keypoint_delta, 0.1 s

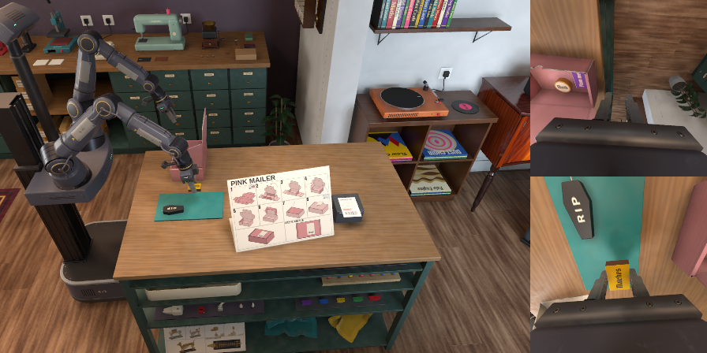R -309 1153 1249, 18 98 2, -9 0 100, 37. L -470 1088 1705, 37 93 2, -5 0 100, 24. Base. Camera 1249, 0 66 75, 100 -1 0

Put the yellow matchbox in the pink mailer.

R448489535497500504499499495 L500500500 B500500500
